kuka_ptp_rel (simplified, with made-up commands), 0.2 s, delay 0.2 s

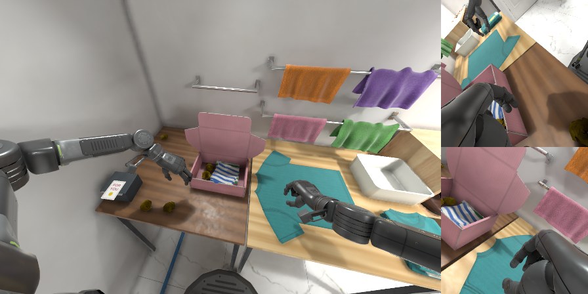R joints 55 71 -86 131 11 -43 82, 403 -196 903, 21 22 -95, 95 19 26, 8, tips 15 30 124, 15 64 125, 7 44 74, -10 40 66, -22 39 59. L joints 88 58 -110 92 126 -51 -80, 433 244 887, 5 0 -100, 6 100 0, 62, tips 15 -9 124, 24 -86 126, 7 -86 125, -10 -41 66, -21 -39 59. Torso joints 335. Base. Head 8 42. Camera 81 12 1432, 72 10 -68, 14 -99 0

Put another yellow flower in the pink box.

R: PTP_REL {A1 -0.33, A2 -0.16, A3 -0.07, A4 -0.30, A5 -0.45, A6 0.17, A7 0.22}
R: GRIP(8.7)
L: PTP_REL {A1 -2.82, A2 2.52, A3 -1.57, A4 1.46, A5 -0.29, A6 2.85, A7 -3.37}
L: GRIP(62.4)
SET_torso({t1 2.2})
